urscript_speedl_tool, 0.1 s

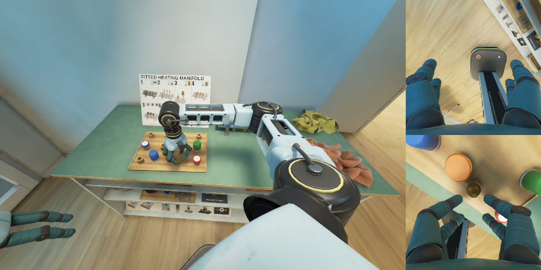R -105 475 361, 0 100 0, 80 0 60, 32, tips 18 -24 131, 19 24 131, -19 24 131, -19 -24 131. L -346 346 33, 0 100 0, 75 0 66, 112, tips 19 66 131, 19 -66 131, -19 -66 131, -19 66 131. Base. Head -41 44. Camera 554, 0 69 72, 100 0 0

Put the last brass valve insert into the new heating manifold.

speedl(in_tool([0.008, 0.001, 0.079, 0.00, 0.00, 0.00]), a=5) # right
rq_move(194) # right
set_thumb([0.000, 0.046, -0.003]) # right
set_index([0.000, -0.034, -0.002]) # right
set_middle([0.000, -0.029, -0.002]) # right
set_ring([0.000, 0.029, -0.002]) # right
speedl(in_tool([0.000, 0.000, 0.000, 0.00, 0.00, 0.00]), a=5) # left
rq_move(0) # left
set_thumb([0.000, 0.000, 0.000]) # left
set_index([0.000, 0.000, 0.000]) # left
set_middle([0.000, 0.000, 0.000]) # left
set_ring([0.000, 0.000, 0.000]) # left
set_base([0.000, 0.000, 0.00])
set_head([0.00, 0.00])
